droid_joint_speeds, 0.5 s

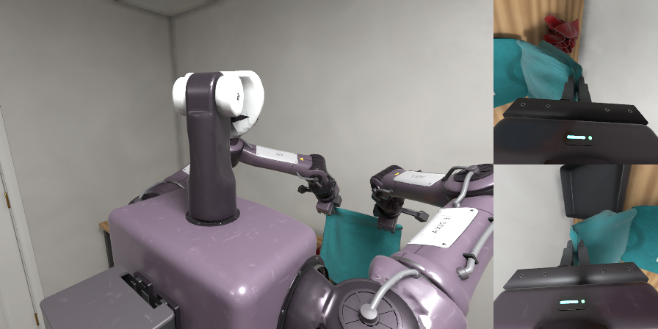R joints 114 20 -123 73 -45 -8 54, 755 -125 362, 71 3 -71, -71 -3 -71, 8. L joints 115 11 -124 70 -50 -7 65, 747 75 363, 70 3 -71, 71 3 70, 7. Torso joints 825. Base. Camera -179 -269 779, 74 63 -24, 65 -76 0

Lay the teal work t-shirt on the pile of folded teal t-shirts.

[-0.09, 0.09, 0.06, 0.14, -0.01, -0.17, 0.01, 0.93, -0.10, 0.08, 0.07, 0.15, -0.01, -0.19, 0.02, 0.96, 0.000, 0.000, 0.000, 0.000]
